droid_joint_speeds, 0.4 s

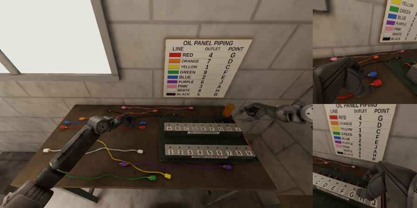R joints -4 66 19 102 95 -63 18, 482 -396 182, 6 60 -80, 100 -7 3, 16, tips 13 19 105, 13 59 105, 5 37 63, -8 34 56, -18 33 50. L joints 21 37 -28 102 57 -48 42, 544 125 49, 0 -70 -72, -100 0 0, 17, tips 13 -19 104, 13 -60 105, 5 -37 62, -8 -34 56, -18 -33 50. Torso joints 744. Base. Head 0 42. Camera 136 -1 571, 74 0 -67, 0 -100 0

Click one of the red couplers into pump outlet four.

[0.00, 0.00, 0.00, 0.00, 0.00, 0.00, 0.00, 0.80, 0.000, 0.000, 0.000, 0.000, 0.000, 0.000, 0.000, 0.000, 0.000, 0.000, 0.000, 0.000, 0.000, 0.000, 0.000, 0.00, -0.22, -0.13, -0.18, -0.21, 0.12, -0.01, 0.86, 0.000, -0.010, 0.000, 0.001, 0.013, 0.001, 0.000, 0.000, 0.004, 0.000, 0.000, 0.000, 0.002, 0.000, 0.000, 0.000, 0.000, 0.000, 0.000, 0.00, 0.00]
